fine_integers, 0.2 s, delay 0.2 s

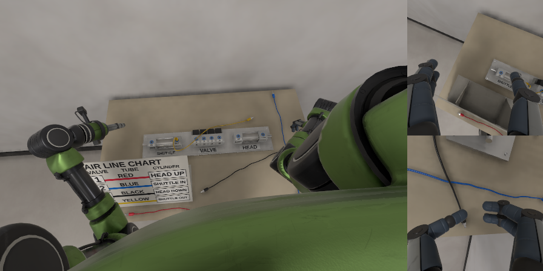R 311 -605 914, 28 10 -95, 96 3 29, 24, tips 0 -21 129, 12 20 131, -12 20 130. L 490 246 1174, 47 13 -87, 9 -99 -10, 126, tips 0 75 145, 12 -74 147, -12 -74 147. Base. Head -19 67. Camera 88 -21 1822, 37 -13 -92, -32 -95 0
31141,-60479,91389,20586,21533,4086,2407,0,-2113,12932,1151,2012,13055,-1151,1994,13045,49026,24627,117430,-29310,-1025,-7428,12610,0,7518,14543,1151,-7409,14653,-1151,-7409,14653,0,0,0,-3287,11622

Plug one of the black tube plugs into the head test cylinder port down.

29094,-64917,88771,19792,22892,2031,2414,0,-2104,12924,1151,2068,13074,-1152,2075,13063,49029,24613,117429,-29308,-1029,-7426,12610,0,7520,14542,1152,-7410,14652,-1152,-7410,14652,-1,9,-4,-3287,11613
